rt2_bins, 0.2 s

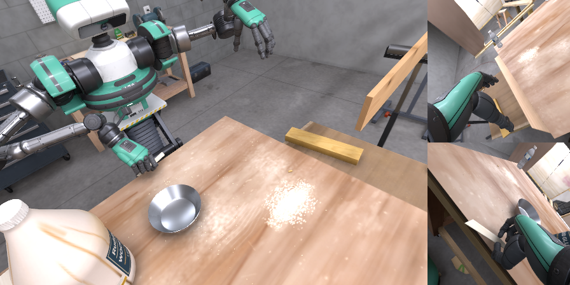R 367 -130 339, 1 -1 -100, 92 38 0, 4, tips 18 32 107, 18 59 108, 6 44 66, -10 40 59, -21 41 53. L 462 294 606, 0 0 -100, -100 0 0, 96, tips 15 12 123, 21 -106 124, 4 -106 125, -13 -107 122, -28 -104 102. Camera 943 -227 872, -62 42 -66, 65 74 -15

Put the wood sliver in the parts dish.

0 134 127 156 123 126 123 255 128 128 128 128 128 128 128 128 128 128 128 128 128 128 128 128 128 128 128 128 128 0 128 128 128 128 128 128 128 128 128 128 128 128 128 128 128
